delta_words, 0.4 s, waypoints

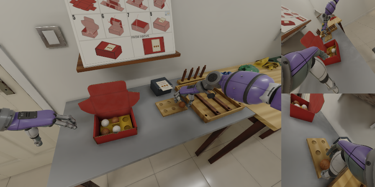R 255 482 454, 1 100 1, -86 0 51, 55, tips 15 12 124, 24 83 126, 7 82 126, -10 40 66. L -313 385 200, 7 100 4, -82 8 -57, 96, tips 15 12 123, 24 -106 124, 6 -106 125, -10 -40 67. Base. Head -15 42. Camera 530, 0 67 74, 100 0 0

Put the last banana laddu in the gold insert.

R down 8 tipaway 0 close 14t500506500i500492500m500490500r500500500 L right 0 tipaway 0t500500499i500500500m500500500r500500500 B500500500
